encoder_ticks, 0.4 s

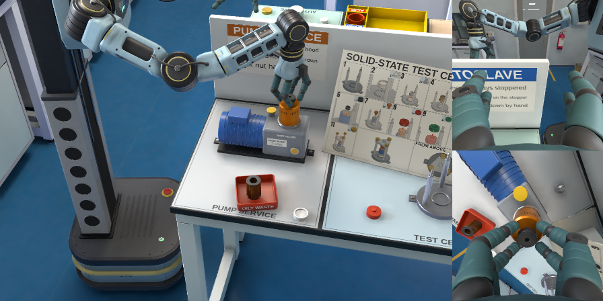R joints 62 24 -40 63 -132 108 157, 594 -249 999, -1 0 -100, 73 69 -1, 23, tips 18 -19 131, 19 20 131, -19 20 131, -19 -20 131. L joints 24 27 -9 92 116 -95 20, 441 110 1093, -22 -97 -11, -98 22 -1, 112, tips 19 66 131, 19 -66 131, -19 -66 131, -19 66 131. Torso joints 758. Base. Camera 503 -1634 2050, -5 74 -67, 100 3 -5
2756,2323,1598,2765,550,3277,3835,23,18,-19,131,19,20,131,-19,20,131,-19,-20,131,2317,2360,1945,3093,3370,967,2275,112,19,66,131,19,-66,131,-19,-66,131,-19,66,131,758,0,0,2048

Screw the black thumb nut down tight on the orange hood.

2789,2353,1521,2761,622,3248,3246,22,18,-19,131,19,20,131,-19,20,132,-19,-20,132,2317,2360,1945,3093,3370,967,2275,112,19,66,131,19,-66,131,-19,-66,131,-19,66,131,758,0,0,2048
